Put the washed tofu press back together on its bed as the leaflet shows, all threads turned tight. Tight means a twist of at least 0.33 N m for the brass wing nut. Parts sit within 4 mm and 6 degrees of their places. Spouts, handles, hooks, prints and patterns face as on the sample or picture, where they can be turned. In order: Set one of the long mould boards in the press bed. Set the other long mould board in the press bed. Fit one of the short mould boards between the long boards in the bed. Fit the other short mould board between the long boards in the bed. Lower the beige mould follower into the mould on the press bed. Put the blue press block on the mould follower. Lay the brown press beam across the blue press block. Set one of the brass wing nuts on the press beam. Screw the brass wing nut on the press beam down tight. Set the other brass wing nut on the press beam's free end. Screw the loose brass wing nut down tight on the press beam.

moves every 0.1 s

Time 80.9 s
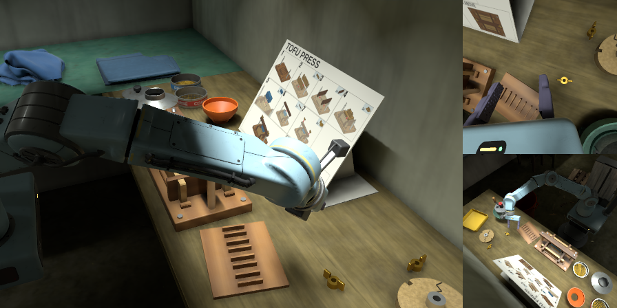C533 R542630402543574552577501436064e441574379

R529531465499514499500
R525538469499513499500
R519544477500510500500
R512543486500506500500
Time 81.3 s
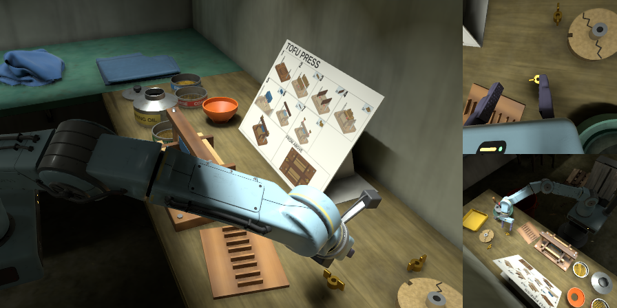C533 R552645388552574543564500423064e447589379

R506536493
R502524498
R500511500
R500504501
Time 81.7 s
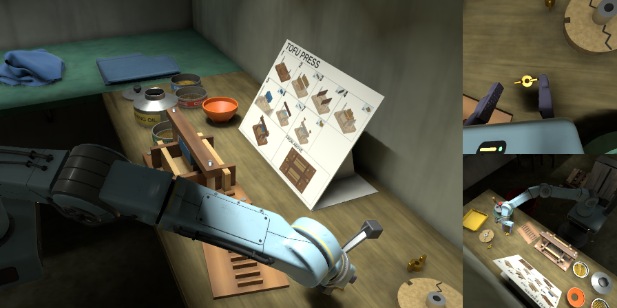C533 R554656386553574542562500421064e450597379

hold
R500500500500501500500
hold
hold
